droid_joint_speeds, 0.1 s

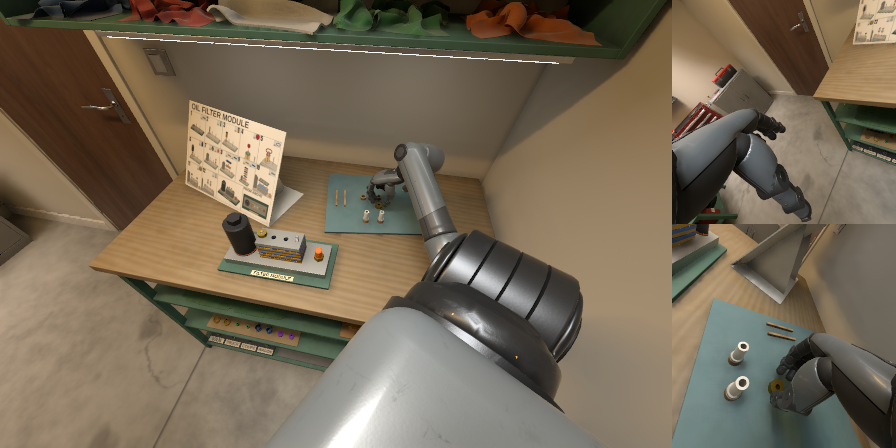R joints -2 32 41 90 52 -81 -41, 412 -623 43, 0 1 -100, 99 12 0, 25, tips 17 27 124, 25 68 125, 6 69 125, -13 40 67. L joints 20 47 -7 128 39 -97 36, 542 273 254, 0 0 -100, -100 0 0, 96, tips 17 13 122, 29 -106 123, 6 -107 125, -18 -107 121. Torso joints 731. Base. Head -48 48. Camera 103 -59 624, 45 -50 -74, -74 -67 0

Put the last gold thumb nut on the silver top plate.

[-0.01, -0.03, -0.03, -0.07, -0.01, 0.08, -0.06, 0.80, 0.000, 0.000, 0.000, 0.001, 0.010, 0.000, 0.000, 0.000, 0.000, 0.000, 0.000, 0.000, 0.00, 0.00, 0.00, 0.00, 0.00, 0.00, 0.00, 0.00, 0.000, 0.000, 0.000, 0.000, 0.000, 0.000, 0.000, 0.000, 0.000, 0.000, 0.000, 0.000, 0.000, 0.000, 0.000, 0.00, 0.00, 0.00]
